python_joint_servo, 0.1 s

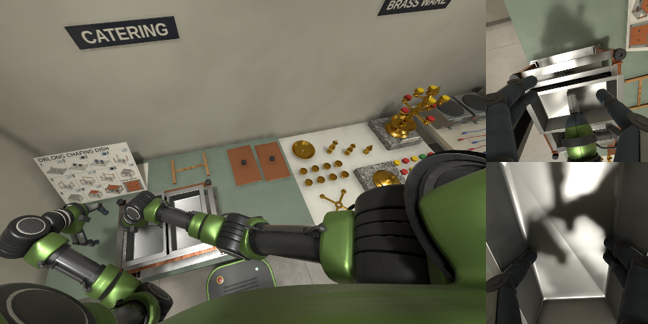R joints -57 31 56 26 -54 138, 392 327 193, 0 1 -100, 0 -100 -1, 96, tips 0 -53 148, 12 60 147, -12 60 147. L joints 46 -2 123 37 -98 129, 392 441 324, 2 -1 -100, 95 -32 2, 84, tips 0 51 145, 12 -50 147, -12 -50 147. Torso joints 835. Base. Camera 100 -14 1026, 51 -14 -85, -25 -97 0
right.servo_j([-0.991, 0.537, 0.976, 0.454, -0.937, 2.401])
right.gripper.move(0.096)
right.move_thumb(0.000, -0.053, 0.148)
right.move_index(0.012, 0.060, 0.147)
right.move_middle(-0.012, 0.060, 0.147)
left.servo_j([0.796, -0.026, 2.147, 0.646, -1.717, 2.253])
left.gripper.move(0.084)
left.move_thumb(0.000, 0.051, 0.145)
left.move_index(0.012, -0.050, 0.147)
left.move_middle(-0.012, -0.050, 0.147)
torso.move(0.835)
base.move(0.000, 0.000, 0.000)

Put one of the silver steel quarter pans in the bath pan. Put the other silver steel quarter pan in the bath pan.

right.servo_j([-0.992, 0.539, 0.972, 0.454, -0.933, 2.400])
right.gripper.move(0.126)
right.move_thumb(0.000, -0.091, 0.133)
right.move_index(0.012, 0.090, 0.134)
right.move_middle(-0.012, 0.090, 0.135)
left.move_thumb(0.000, 0.051, 0.146)
